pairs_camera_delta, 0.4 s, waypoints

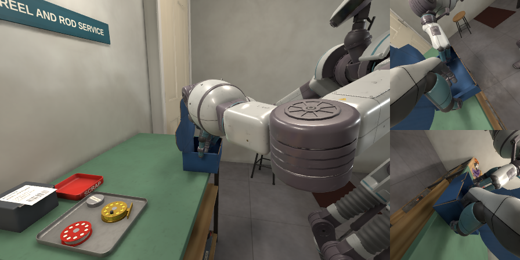R 67 81 1017, -46 83 32, -18 27 -95, 5, tips 22 46 152, 30 72 153, 6 71 152. L 32 89 824, -8 99 12, -22 10 -97, 50, tips 21 -24 153, 30 -95 155, 6 -93 155. Base. Camera 1211, -1 -96 -27

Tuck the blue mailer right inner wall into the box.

R: position x=+0 y=+1 z=+0 rotation rx=+0.1 ry=+0.2 rz=+0.0 grip=-5 thumb thumb_x=-1 thumb_y=+6 thumb_z=-1 index index_x=+0 index_y=-3 index_z=-1 middle middle_x=+0 middle_y=-4 middle_z=-1 | L: position x=+0 y=-58 z=+9 rotation rx=+6.1 ry=-2.7 rz=-1.0 grip=+18 thumb thumb_x=+0 thumb_y=+12 thumb_z=+0 index index_x=+0 index_y=-9 index_z=+0 middle middle_x=+0 middle_y=-10 middle_z=+0 | base forward=+0 left=+0 turn_left=+0.0
